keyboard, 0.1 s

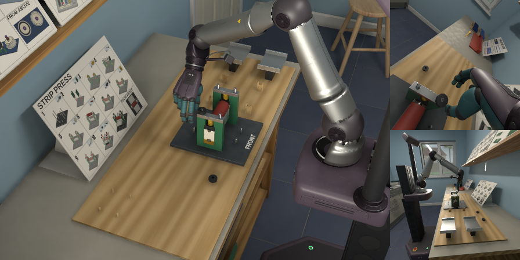R -9 1067 1297, 1 100 0, -37 0 -93, 51, tips 15 14 124, 24 80 125, 7 80 125, -10 40 66, -22 39 59. Base. Camera 1237, 0 66 75, 100 0 0

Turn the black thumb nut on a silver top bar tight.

> d7 r1 w2 q6 x10 thumb 0 3 0 index 0 -3 0 middle 0 -3 0
